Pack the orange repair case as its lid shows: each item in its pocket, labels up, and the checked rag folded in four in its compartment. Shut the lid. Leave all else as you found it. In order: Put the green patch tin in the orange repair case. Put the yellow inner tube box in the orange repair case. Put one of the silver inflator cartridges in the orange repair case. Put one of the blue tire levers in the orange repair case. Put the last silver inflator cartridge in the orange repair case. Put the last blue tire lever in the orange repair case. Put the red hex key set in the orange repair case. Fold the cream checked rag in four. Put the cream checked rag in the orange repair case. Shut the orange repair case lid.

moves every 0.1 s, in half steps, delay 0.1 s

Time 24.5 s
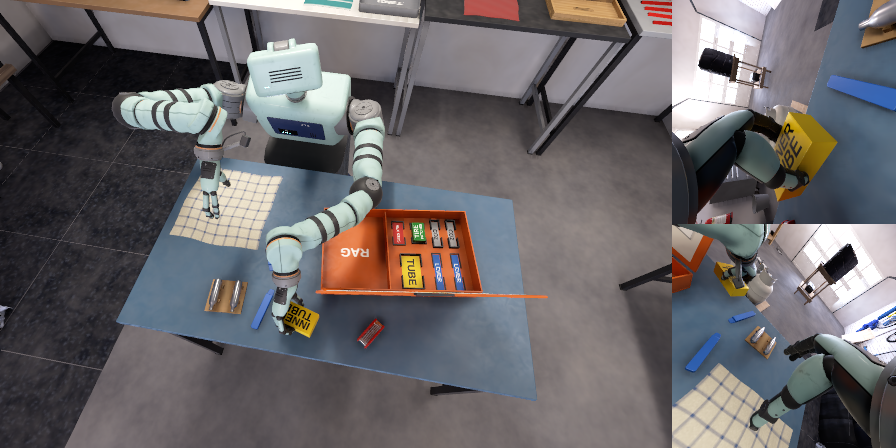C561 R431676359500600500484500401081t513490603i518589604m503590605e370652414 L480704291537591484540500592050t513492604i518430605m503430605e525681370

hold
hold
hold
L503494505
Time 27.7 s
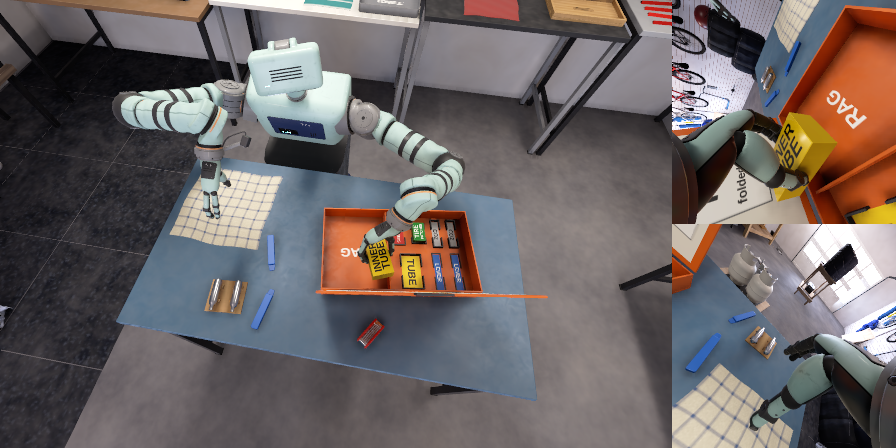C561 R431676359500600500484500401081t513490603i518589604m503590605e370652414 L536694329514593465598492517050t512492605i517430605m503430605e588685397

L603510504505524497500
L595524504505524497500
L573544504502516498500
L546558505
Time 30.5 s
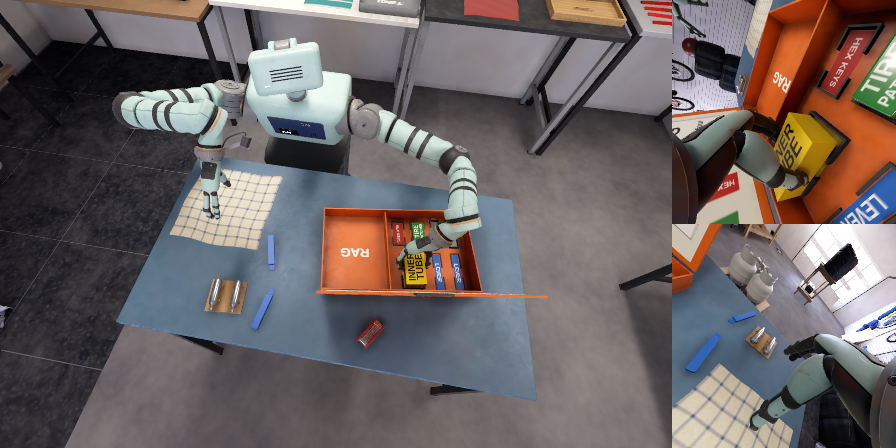C561 R431676358500600500484500401081t513490603i518589604m503590605e370652414 L561711329509592463599490499050t512492605i517430605m503430605e596691409

hold
L499498504498500508500
L504502503499500514500
L505510503502500513500
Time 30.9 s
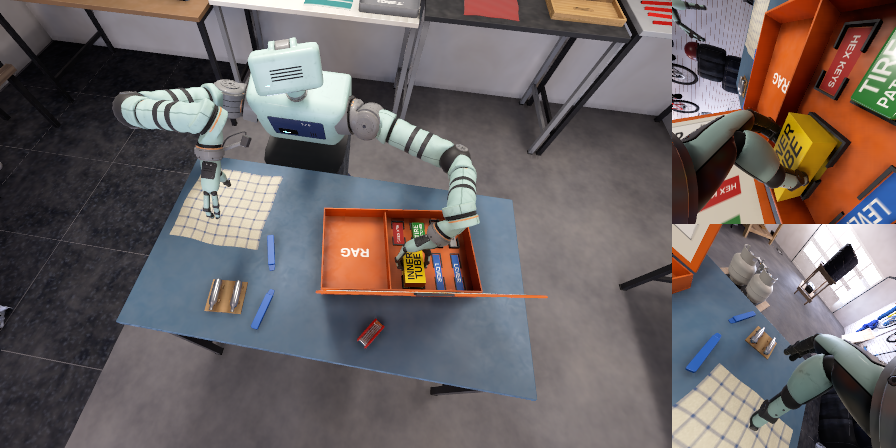C561 R431676359500600500484500401081t513490603i518589604m503590605e370652414 L560712329506591459600492499050t512492605i517430605m503430605e598692411

L503516505500500508500
L501508504
hold
hold
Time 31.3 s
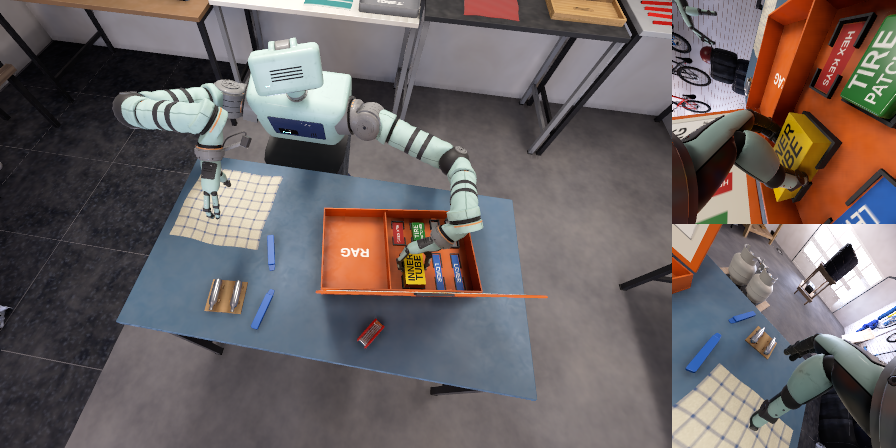C561 R431676358500600500484500401081t513490603i518589604m503590605e370652414 L561715330500591459600499499050t512492605i517430605m503430605e598696412

Lt500484498i500510499m500505499
Lt500495500i500503500m500502500
Lt500501500i500499500m500499500
Lt500501500i500499500m500499500
Lt500502500i500498500m500498500
Lt500502500i500498500m500497500
Lt500505500i500494500m500495500
Lt500504500i500495500
Lt500502500
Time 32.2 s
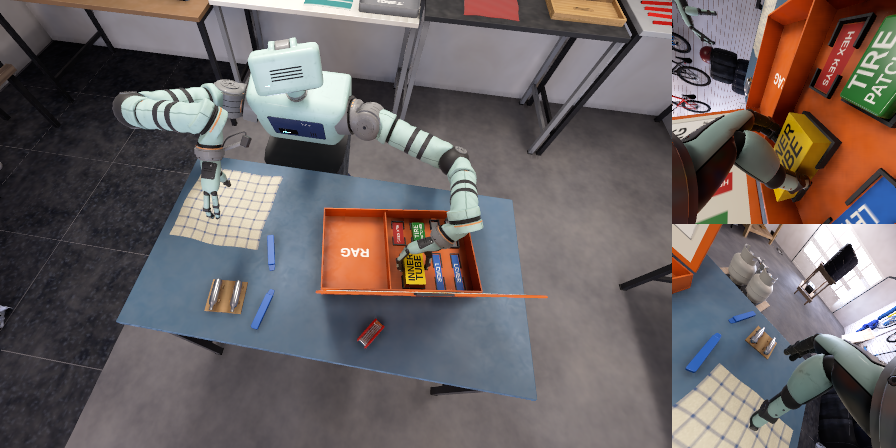C561 R431676359500600500484500401081t513490603i518589604m503590605e370652414 L561715330500591459600499499058t512496605i517426606m503426605e598695412

hold
hold
L500486502
L500474502
L499466504
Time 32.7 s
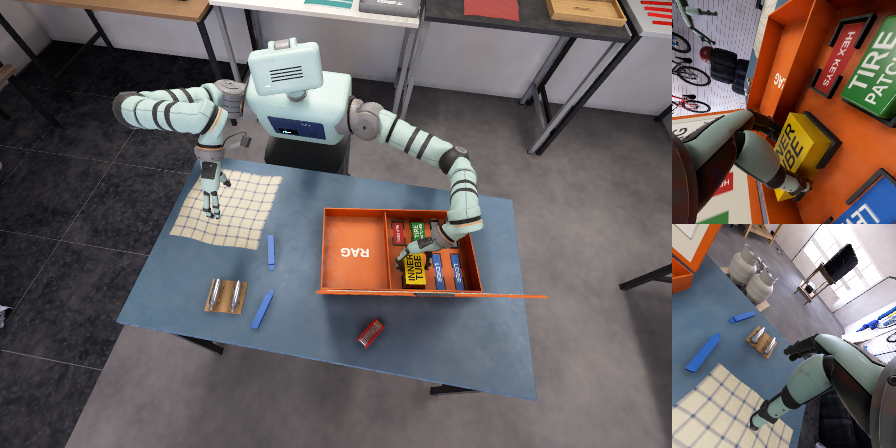C561 R431676359500600500484500401081t513490603i518589604m503590605e370652414 L561714329500591459600499499063t512499605i517423605m503423605e598695412

L499460504
L499446504
L499434504
L499436504
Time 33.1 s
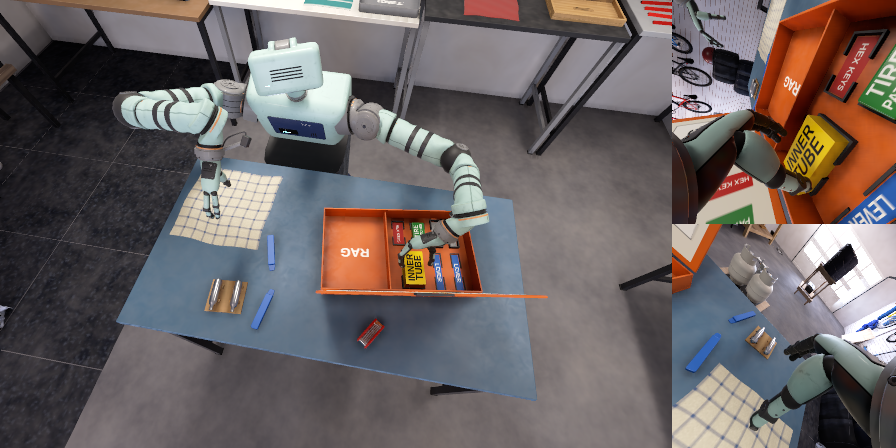C561 R431676359500600500484500401081t513490603i518589604m503590605e370652414 L561705330500591459600499499063t512499605i517423605m503423605e597690411

L497446504
L498478502
L500510502
L500514502
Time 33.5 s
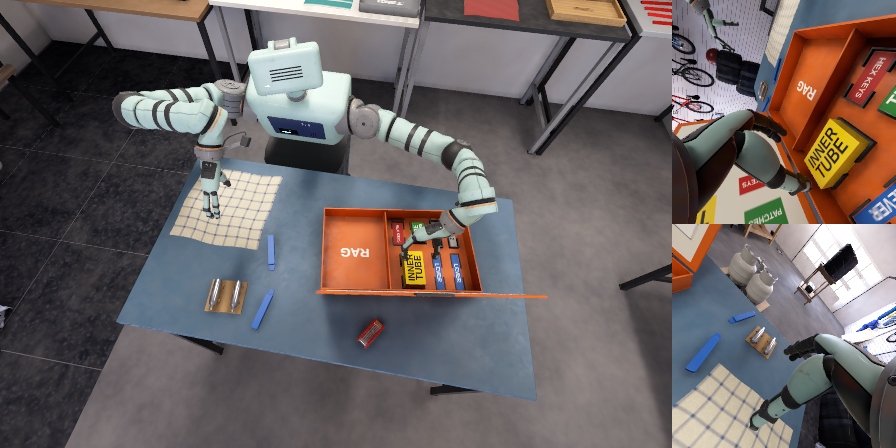C561 R431676359500600500484500401081t513490603i518589604m503590605e370652414 L561696330500591460600499499063t512499605i517423605m503423605e596685409

hold
hold
hold
B500497500
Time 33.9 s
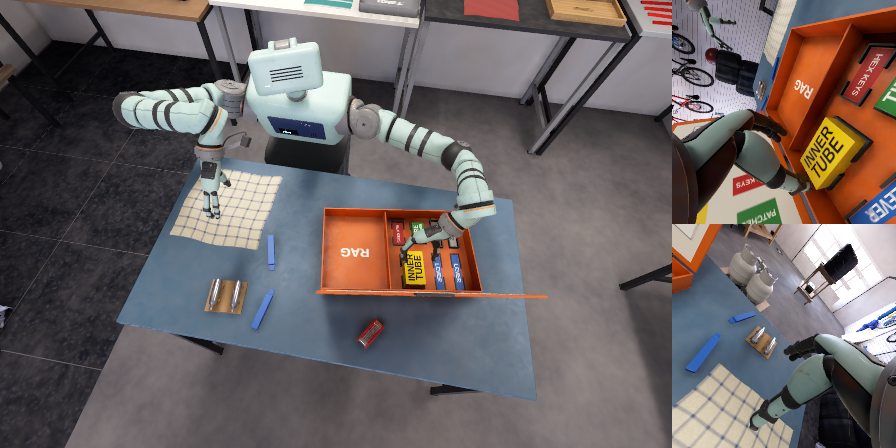C561 R431676359500600500484500401081t513490603i518589604m503590605e370652414 L561698329500591459600499499063t512499605i517423605m503423605e597686409

B502488500
L495494505500500500500 B504476500
L489492504 B505464500
B506453501
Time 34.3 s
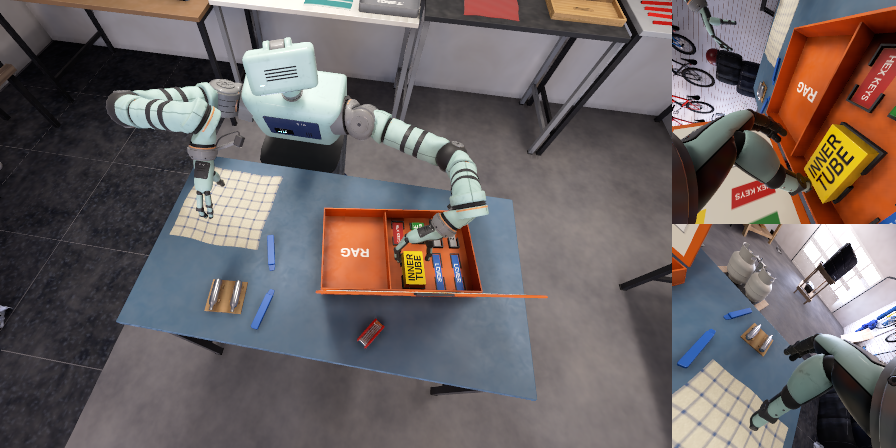C561 R425676359499600500484500401081t513490603i518589604m503590605e364652414 L555698330500591460600500499063t512499605i517423605m503423605e591686409

B508445501
B509441501
B509439501
B508440500
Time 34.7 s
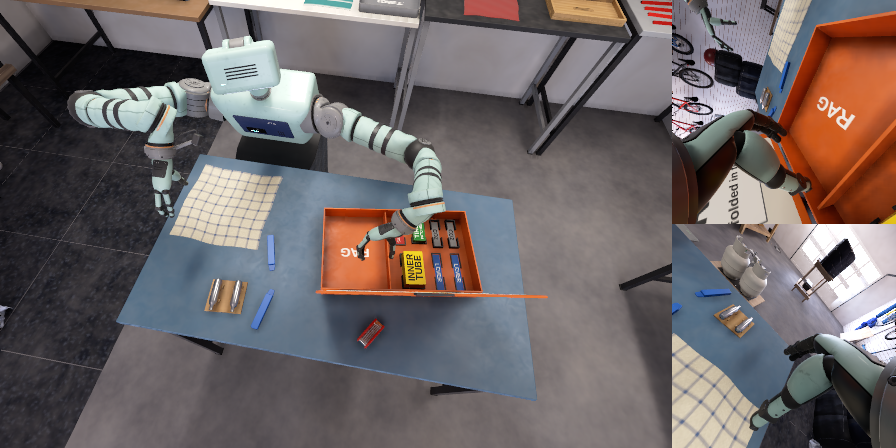C561 R399676359500600500484500401081t513490603i518589604m503590605e341652414 L529698330500591459600499499063t512499605i517423605m503423605e568686410

B508444500
B507450501
B506458501
B505470500
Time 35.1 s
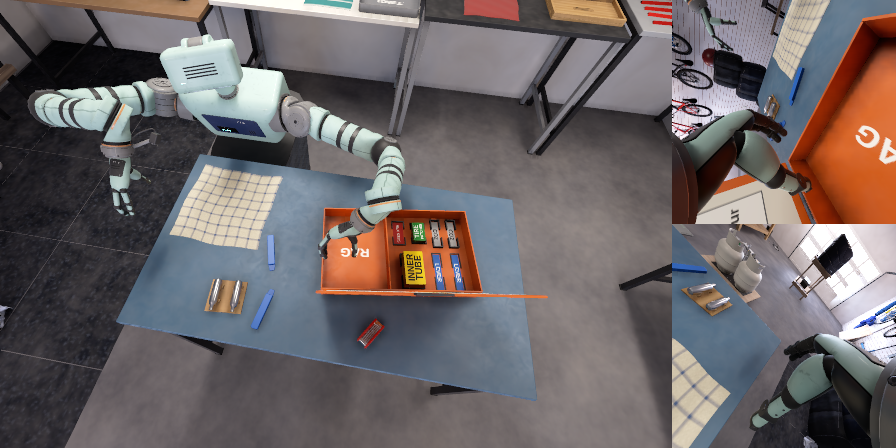C561 R375676359500600500484500401081t513490603i518589604m503590605e317652414 L506697331501591459600499499063t512499605i517423605m503423605e544686411

B503483500
hold
hold
hold
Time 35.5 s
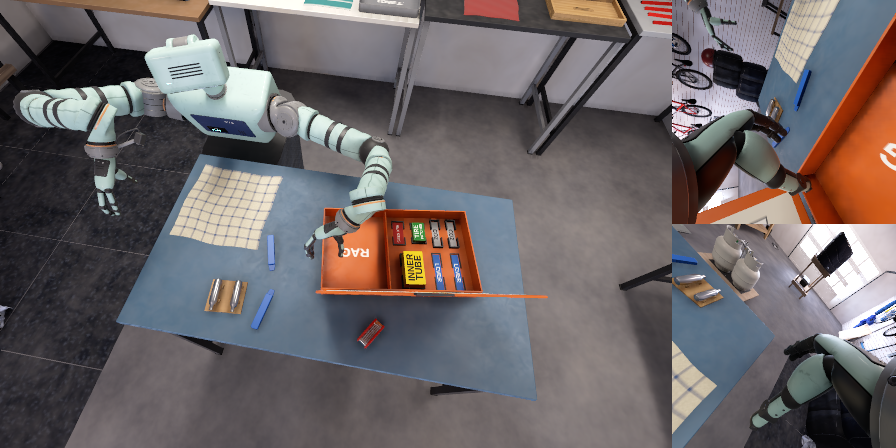C561 R369676359500600500484500401081t513490603i518589604m503590605e308652414 L499698331501591459600499499063t512499605i517423605m503423605e535686411

hold
hold
hold
hold
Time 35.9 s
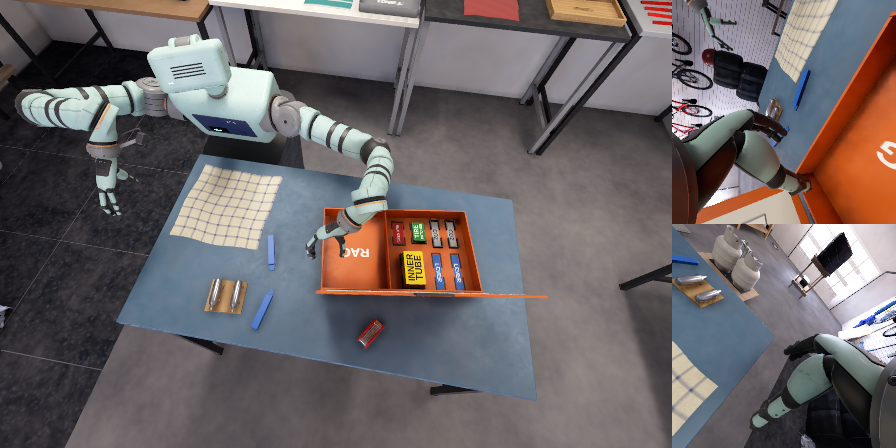C561 R370676359500600500484500401081t513490603i518589604m503590605e308652414 L500698331500591459600499499063t512499605i517423605m503423605e535686411

hold
L478498498t501496500i500504500m500505500
L453500491502502498500
L428500484506502499500t500496500i500504500m500505500
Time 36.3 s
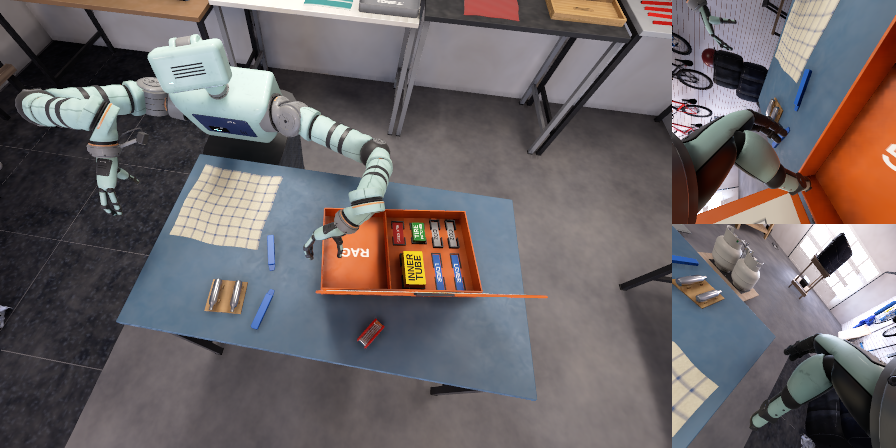C561 R370676360500600500484500401081t513490603i518589604m503590605e308652414 L497698330500592460600499499059t513497605i517425605m503426605e534687410

L411502478506502499500t500496500i500504500m500505500
L395502473506502499500t500496500i500504500
L385504471508502500500t500496500i500504500
L383504471508502500500i500502500
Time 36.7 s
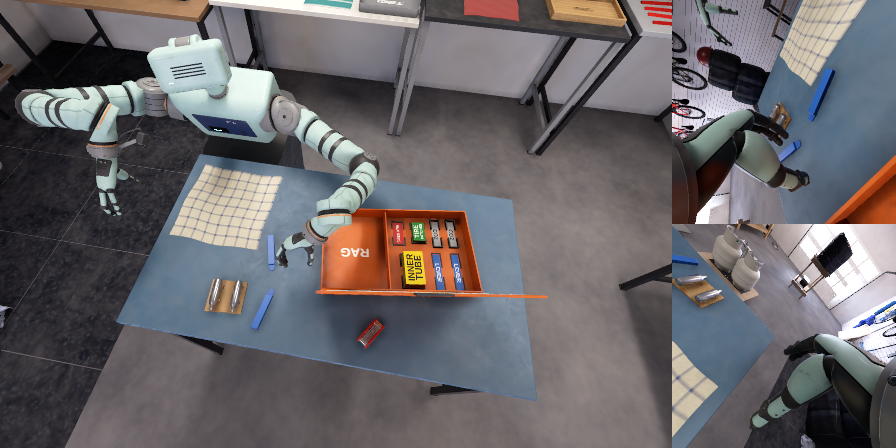C561 R370676359500600500484500401081t513490603i518589604m503590605e308652414 L477700325501594466600498497049t513492605i517430605m503431605e526689398

L382504469506502499500t500491499i500506499m500503499
L382502469506502499500t500499500i500501500m500501500
L381504471508504500500m500499500
L381504471508504500500
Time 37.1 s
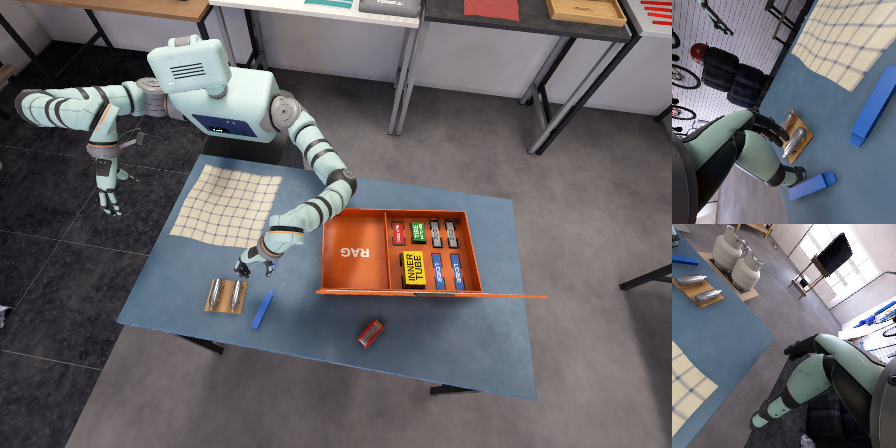C561 R370676359500600500484500401081t513490603i518589604m503590605e308652414 L451701317501596472600497495042t513488604i517433605m503433605e509690383

L385506471506502499500i500499500
L397512476504502499500
L416518479504502499500
L449526488
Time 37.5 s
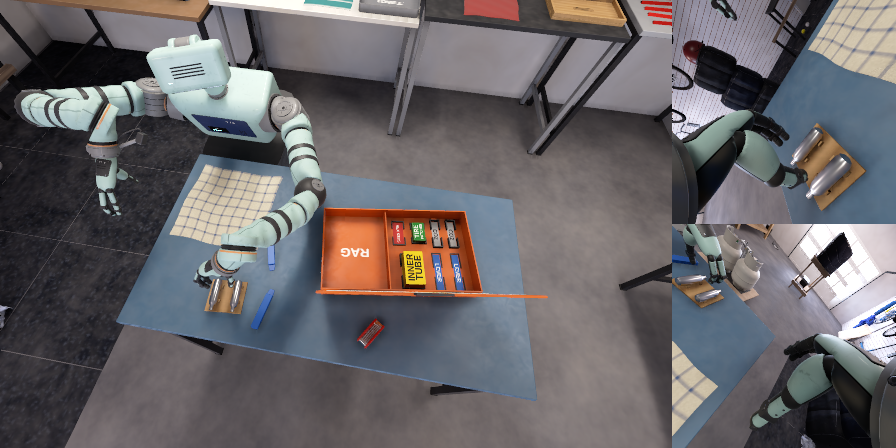C561 R370676359500600500484500401081t513490603i518589604m503590605e308652414 L428704311502598478600496493046t513490605i517432605m503431605e487688374

L478530498
L496520501
hold
hold
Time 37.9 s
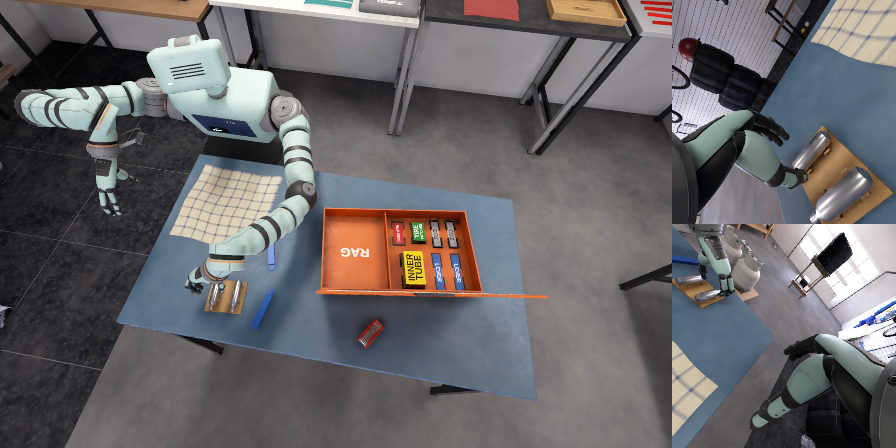C561 R370676359500600500484500401081t513490603i518589604m503590605e308652414 L423710310502598479600496493046t513490605i517432605m503431605e481690373

hold
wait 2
L502498502
L504498503
hold
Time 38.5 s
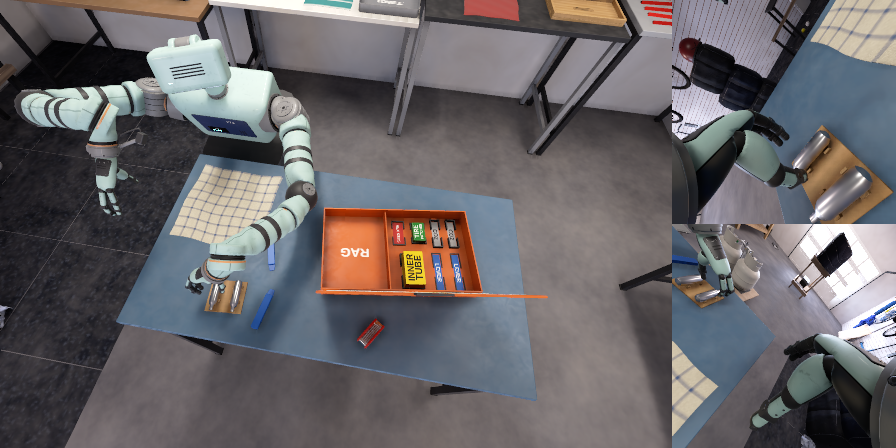C561 R370676359500600500484500401081t513490603i518589604m503590605e308652414 L423710309502598479600496493046t513490605i517432605m503431605e481690373

hold
hold
L499514504t500495500i500505500m500505500
L499532506
L498536508t500499500i500501500m501500500
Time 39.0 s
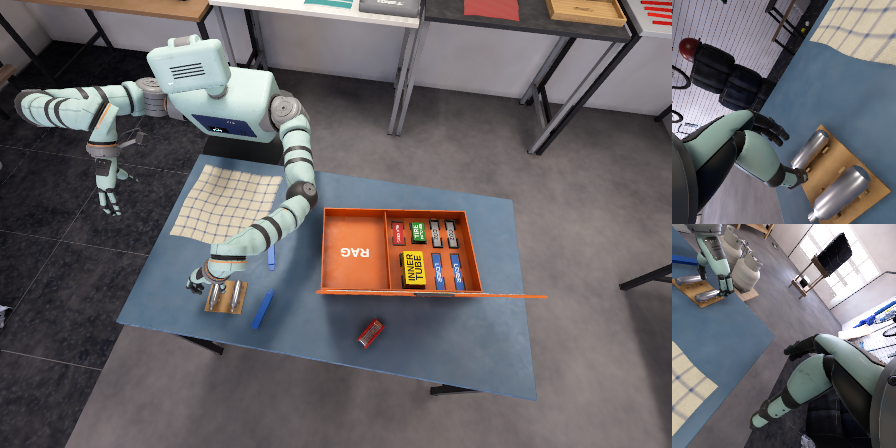C561 R370676359500600500484500401081t513490603i518589604m503590605e308652414 L423711310502598479600496493044t513489605i517433605m503432605e481691373

L499530506t500494499i500503500m500501500
L499516504502500500500t500499500i500501500m500501500
L499502504t500495500i500504500
Lt500501500i501500500
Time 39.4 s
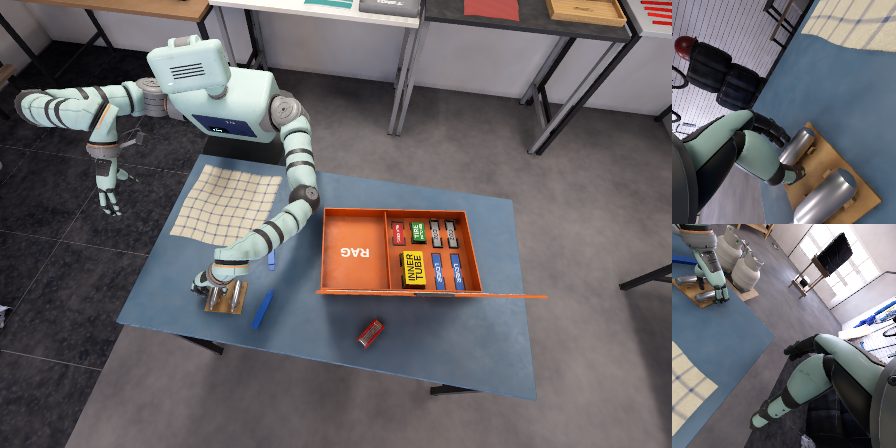C561 R370676359500600500484500401081t513490603i518589604m503590605e308652414 L423718310502598479600496493036t513484604i517437605m503435605e482695373

Lt500498500i500503500m500502500
Lt500496500i500505500m500505500
hold
Lt500496500i500505500m500505500
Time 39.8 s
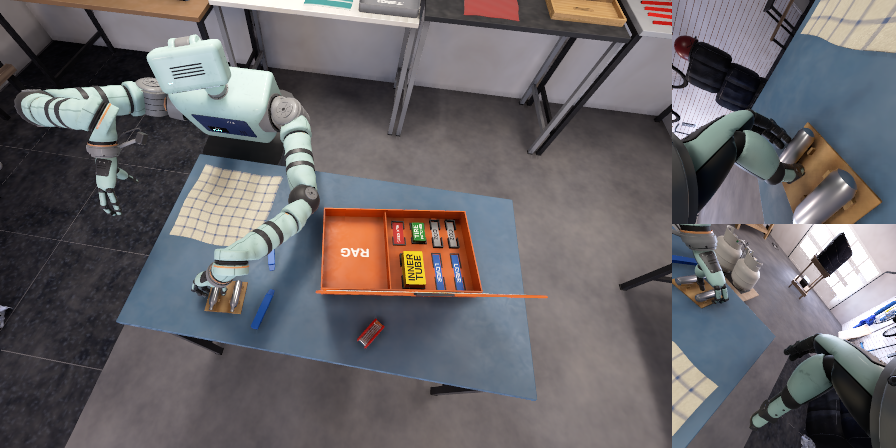C561 R370676359500600500484500401081t513490603i518589604m503590605e308652414 L423718310502598479600496493031t513482604i518440605m503438605e482695373

Lt500496500i500505500m500505500
Lt500496500i500505500m500505500
Lt500496500i500506500m500505500
Lt500501500i500501500m500505500
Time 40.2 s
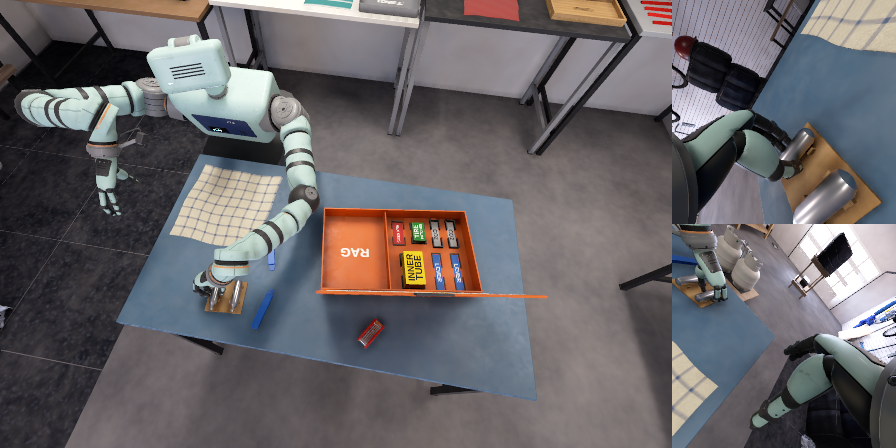C561 R370676359500600500484500401081t513490603i518589604m503590605e308652414 L423718310502598480600497492021t513478605i518445606m503444605e482695373

Lm500505500
Lt500494499i500505499m500500499
Lt501485496i500510497m500501499
Lt501478493i499513495m500503498
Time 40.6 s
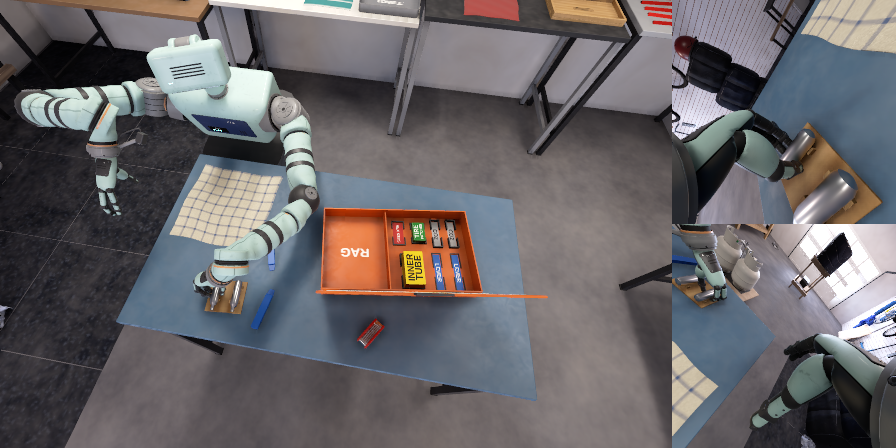C561 R370676359500600500484500401081t513490603i518589604m503590605e308652414 L423718310502598479600497492019t513479605i518447606m503448605e482695373

L502494502t502479493i499514495m500505498
L502478502m500506498
L499456504
L499436504
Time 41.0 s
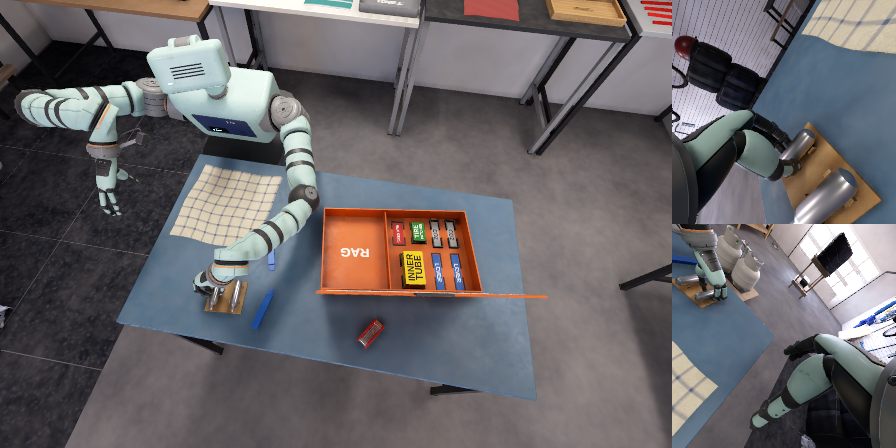C561 R370676359500600500484500401081t513490603i518589604m503590605e308652414 L423717310502598480600496493016t512476604i517447606m503447605e482694373

L501424504
L501428504
L500440502
L500464502
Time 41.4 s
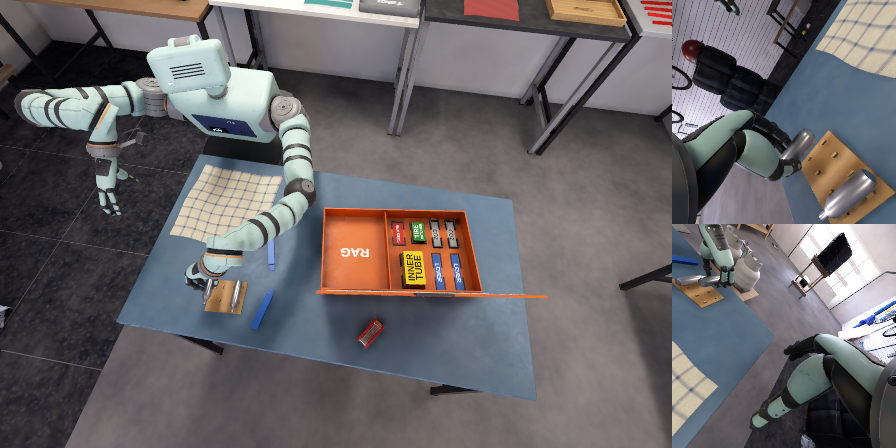C561 R370676359500600500484500401081t513490603i518589604m503590605e308652414 L423702310502598480600497492016t512476604i518447606m503447605e480686372

hold
hold
hold
B499502500
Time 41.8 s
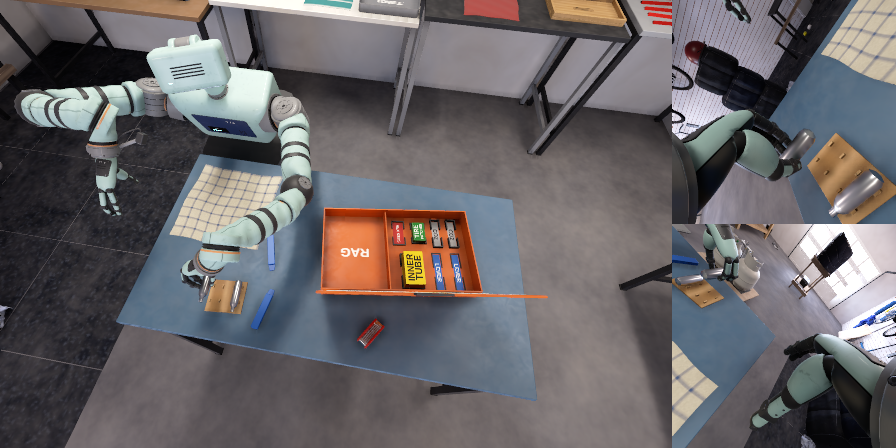C561 R370676359500600500484500401081t513490603i518589604m503590605e308652414 L423698310502598480600497492016t512476604i518447606m503447605e478683372

B496509500
B492520500
B488530499
B485539499
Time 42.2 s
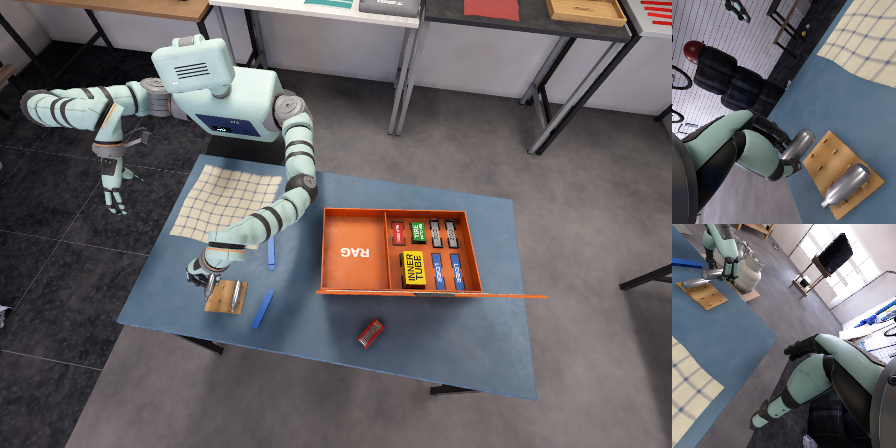C561 R375676361501600500484500401081t513490603i518589604m503590605e313652415 L428698311502598480600496492016t512476604i518447606m503447605e483683373

B482547500
B479553500
B477558500
B476561500
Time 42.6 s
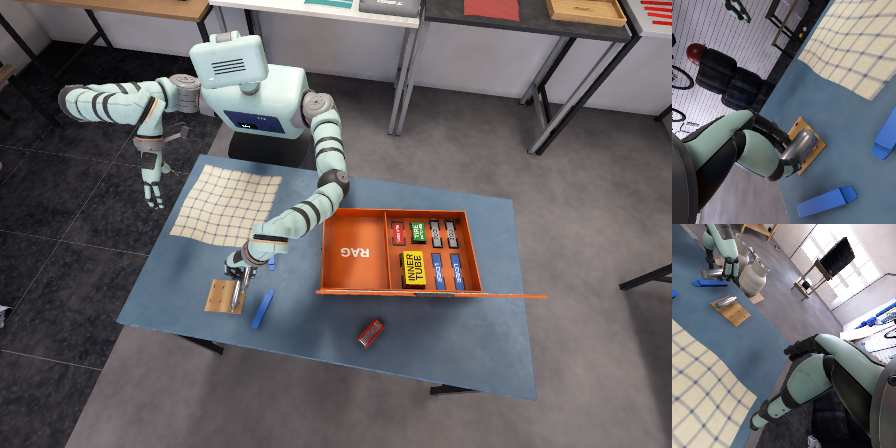C561 R398676366500600500484500401081t513490603i518589604m503590605e333652420 L451698316502598480600496492016t512476604i518447606m503447605e504683378

B476561499
B477560499
B478557500
B479552500
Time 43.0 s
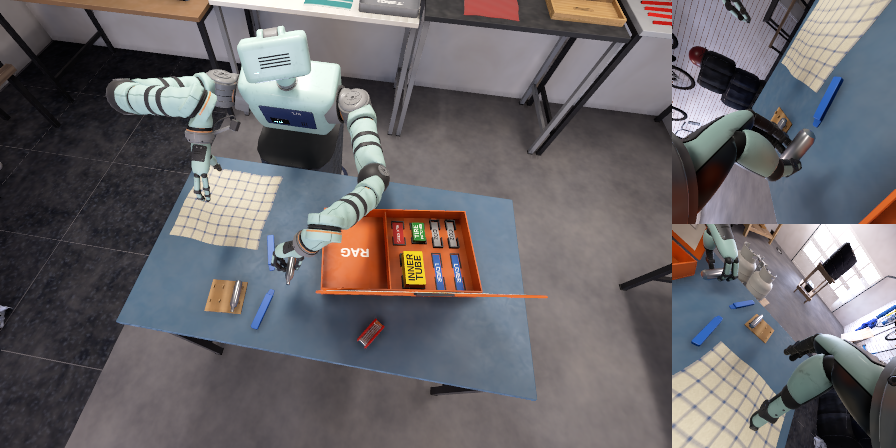C561 R426676372500600500484500401081t513490603i518589604m503590605e361652426 L479698323502598479600497492016t512476604i518447606m503447605e531683384

L497496504 B482545500
B485537500
B489529500
B493519500
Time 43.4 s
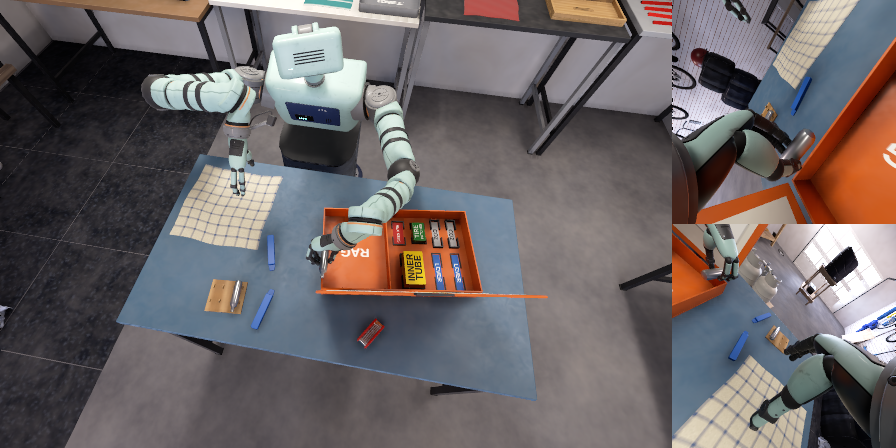C561 R446676376500600500484500401081t513490603i518589604m503590605e382652431 L499698327501598479600497492016t512476604i518447606m503447605e552683388

hold
hold
hold
hold
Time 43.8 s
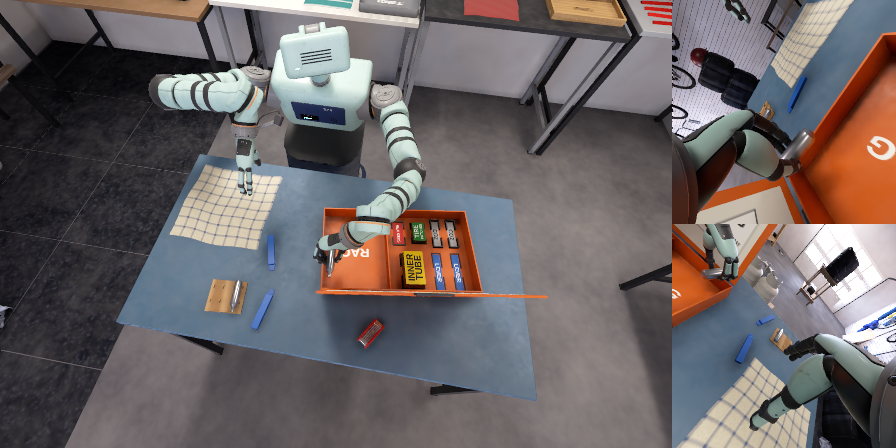C561 R449676377500600500484500401081t513490603i518589604m503590605e387652432 L501698327502598480600496492016t512476604i518447606m503447605e557683389

hold
hold
hold
hold
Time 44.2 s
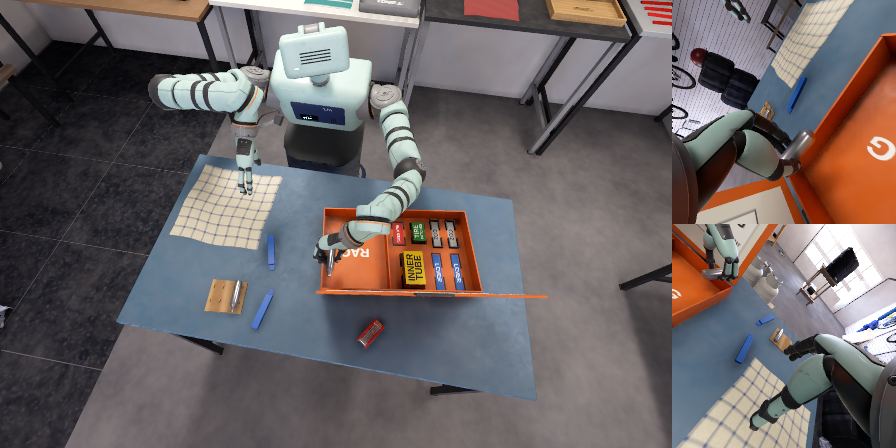C561 R449676377500600500484500401081t513490603i518589604m503590605e388652432 L502698328502598479600497492016t512476604i518447606m503447605e558683389

L518498510
L541498518498500498500
L562498525496498497500
L576500529496498497500
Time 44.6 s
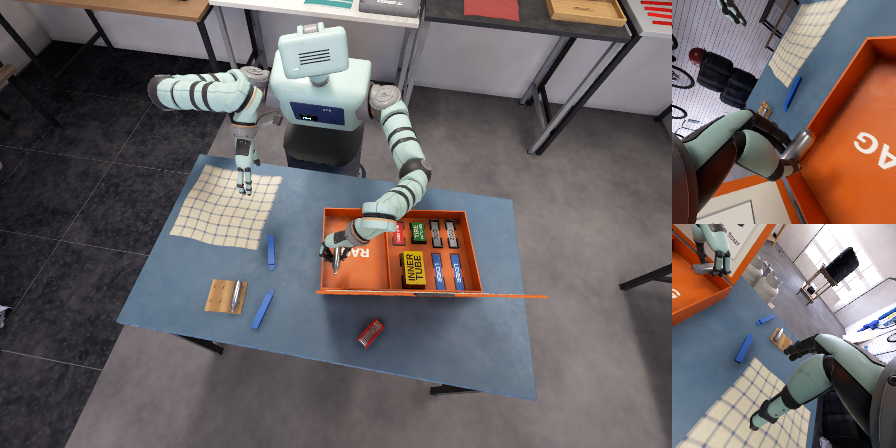C561 R449676377500600500484500401081t513490603i518589604m503590605e387652432 L507698330503598478600495492016t512476604i518447606m503447605e562684390

L587500534498498498500
L593500535499498496500
L597500535499498496500
L597502535499498496500
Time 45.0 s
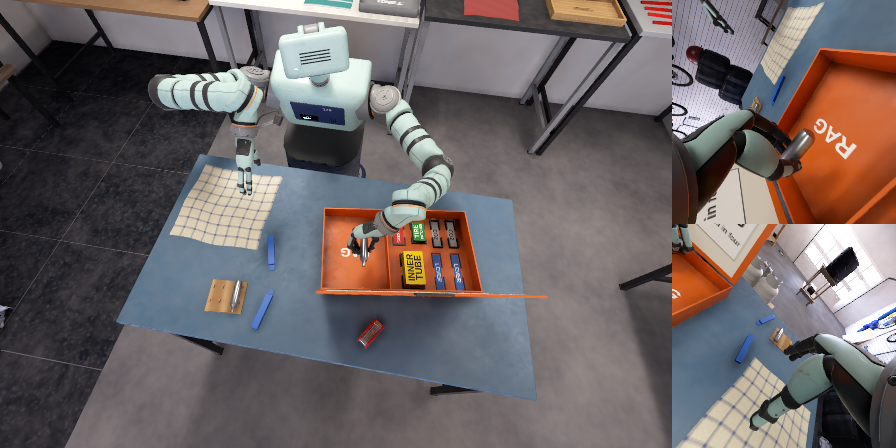C561 R449676377500600500484500401081t513490603i518589604m503590605e387652432 L527699336506597476600493495016t512476604i518447606m503447605e580687396

L597502535497498495500
L595500535497498495500
L595500535499498496500
L595500535499498496500t503481494i499515495
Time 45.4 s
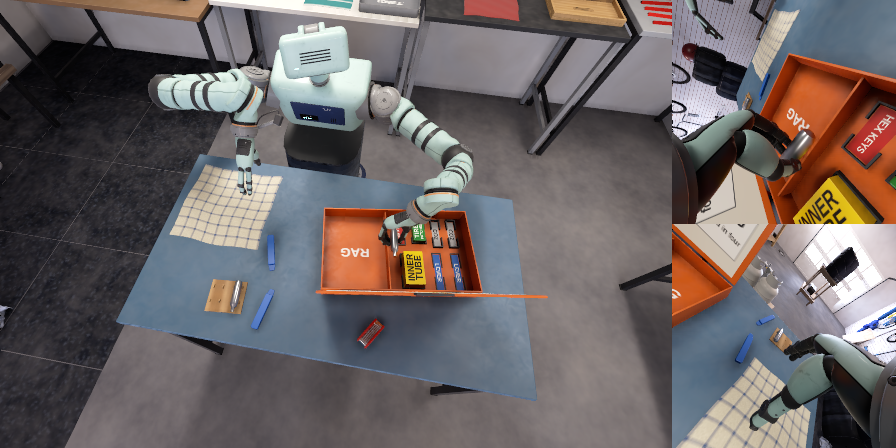C561 R449676377500600500484500401081t513490603i518589604m503590605e387652432 L548700344509596473599490497016t512476604i518447606m503447605e597687407

L597502535497498495500
L597502535497496495500
L597500537499498496500
L595500537499498496500
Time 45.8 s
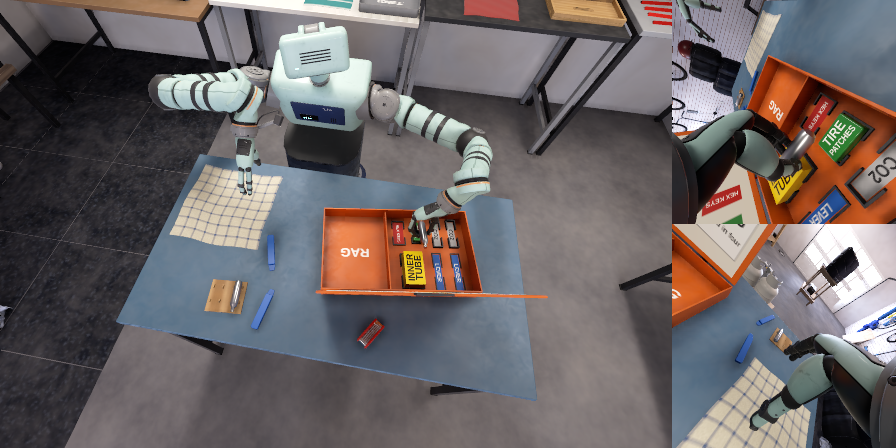C561 R449676377500600500484500401081t513490603i518589604m503590605e387652432 L569701351512595470599487499016t513476604i517448606m503447605e610685421

L597504537497496495500
L593510535497496495500
L574526529499498496500
L551542522499500496500e513508529
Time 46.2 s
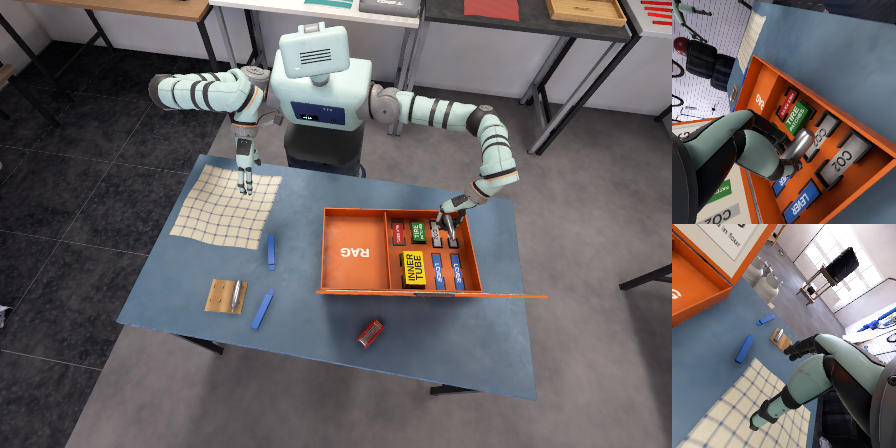C561 R449676377500600500484500401081t513490603i518589604m503590605e387652432 L590703357515594468599484501016t513476604i517448606m503447605e617677437

L527544516
L510536510
L500518508
hold
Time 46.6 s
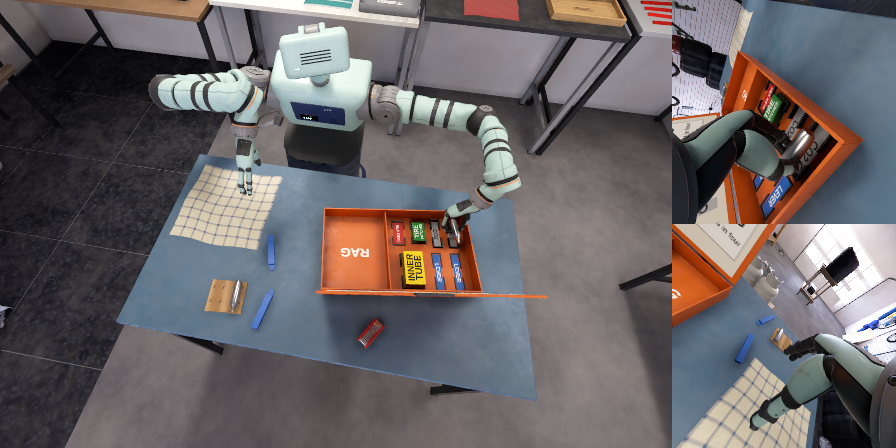C561 R449676377500600500484500401081t513490603i518589604m503590605e387652432 L595713359516593468599483501016t513476604i517448606m503447605e620681441

hold
hold
hold
hold
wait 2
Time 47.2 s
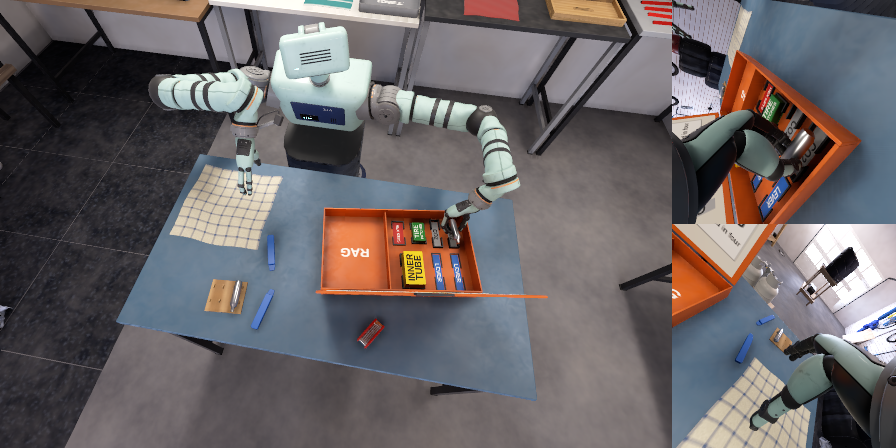C561 R449676377500600500484500401081t513490603i518589604m503590605e387652432 L595713360517593468598483501016t513476604i517448606m503447605e620681442

L498496508
hold
L499496506
Lt501481494i500515494
hold
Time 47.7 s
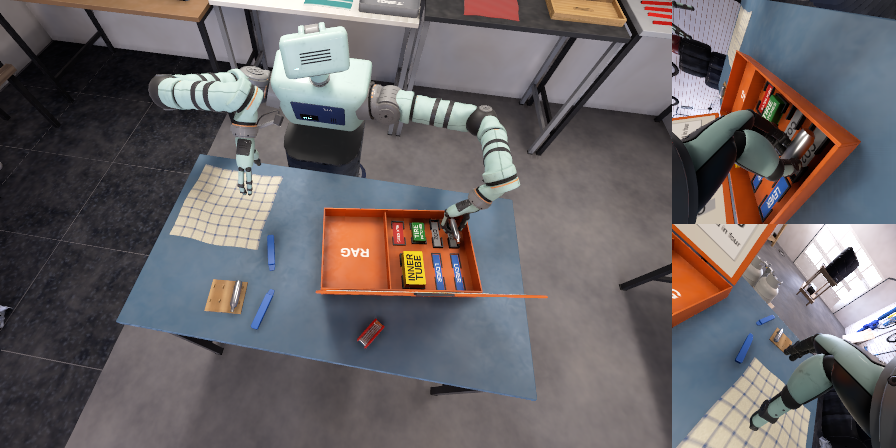C561 R449676377500600500484500401081t513490603i518589604m503590605e387652432 L595713360517593468598483501016t513476604i517448606m503447605e620681442

L499502504
L501510504
L501514506500498500500
L499512506
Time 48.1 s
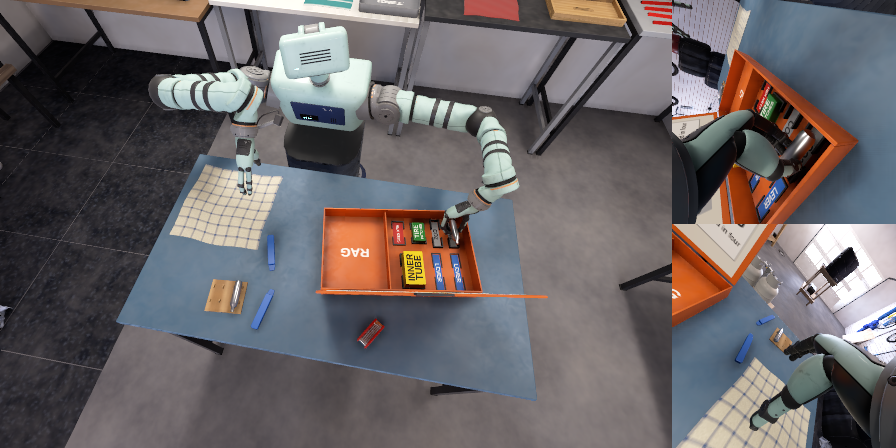C561 R449676377500600500484500401081t513490603i518589604m503590605e387652432 L595715360517593468598483501016t512477604i517448606m503447605e620682442

L498506510
L497502514502500500500
L498500512506502499500
L499502506512502500500
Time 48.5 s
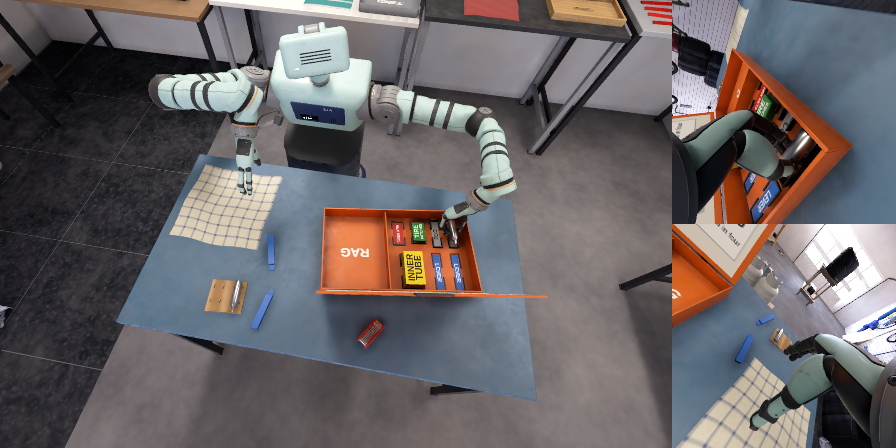C561 R449676377500600500484500401081t513490603i518589604m503590605e387652432 L595717361517594470599483501016t512477604i517448606m503447605e621684443

L500502502514500501500
L500500500513498498500e489488473
L500498502508500500500
hold
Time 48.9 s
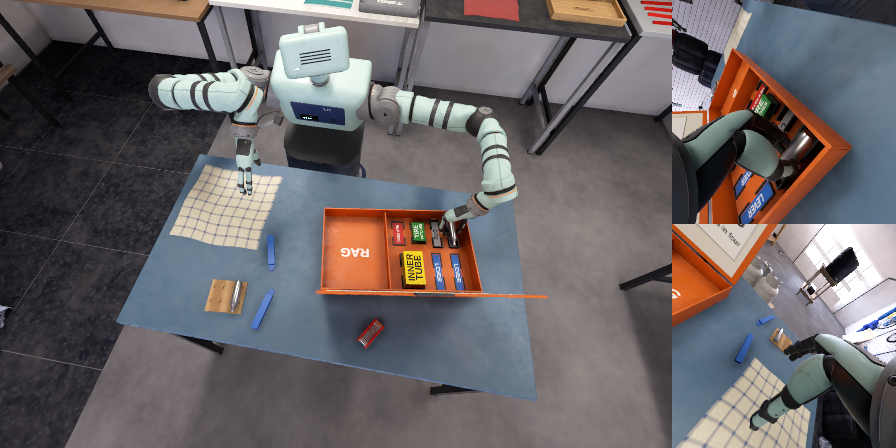C561 R449676377500600500484500401081t513490603i518589604m503590605e387652432 L595718361517596479598483500016t512477604i517448605m503447605e619680439

L499498504500500500500
hold
Lt502485496i500510497m501503499
Lt501495499i500504499m500501500
Lt500501500i500499500m500499500
Lt500501500i500499500
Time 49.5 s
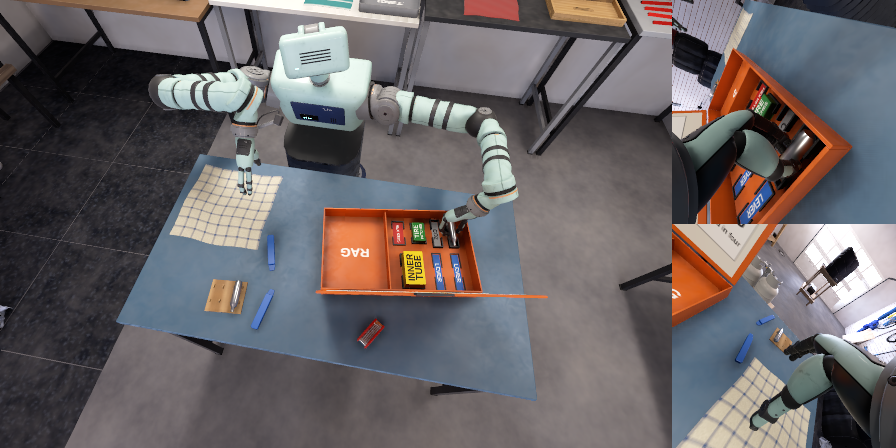C561 R449676377500600500484500401081t513490603i518589604m503590605e387652432 L595718361517596479599483499017t512477605i518448606m503447605e619680438

Lt500501500i500498500m500498500
Lt500502500i500498500m500497500
Lt500505500i500492500m500494500
Lt500506499i500490499m500494500
